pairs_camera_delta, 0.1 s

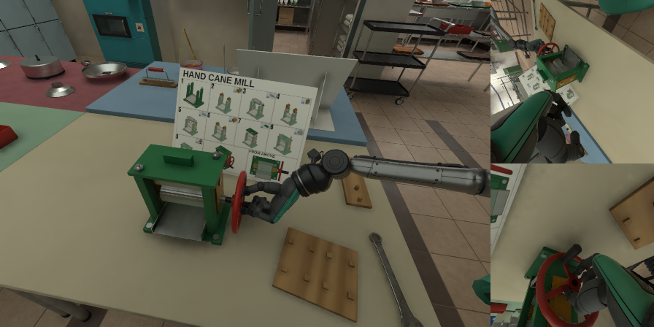R -12 78 502, -99 -8 13, -3 92 39, 5, tips 15 40 121, 15 77 124, 6 45 63, -10 43 56, -22 42 50. L -420 4 299, -38 -9 92, -89 -24 -39, 16, tips 17 -25 107, 17 -69 108, 7 -44 74, -10 -40 66, -21 -39 60. Base. Head -17 36. Camera 1302, 4 -74 -67

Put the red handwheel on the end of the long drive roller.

R: position x=+0 y=+0 z=+0 grip=-5 thumb thumb_x=+6 thumb_y=+34 thumb_z=-21 index index_x=+9 index_y=-55 index_z=-28 middle middle_x=+0 middle_y=+0 middle_z=+0 ring ring_x=+0 ring_y=+0 ring_z=+0 little little_x=+0 little_y=+0 little_z=+0 | L: position x=+0 y=+0 z=+0 grip=+1 thumb thumb_x=+0 thumb_y=+0 thumb_z=+0 index index_x=+0 index_y=+0 index_z=+0 middle middle_x=+0 middle_y=+0 middle_z=+0 ring ring_x=+0 ring_y=+0 ring_z=-1 little little_x=+0 little_y=+0 little_z=+0
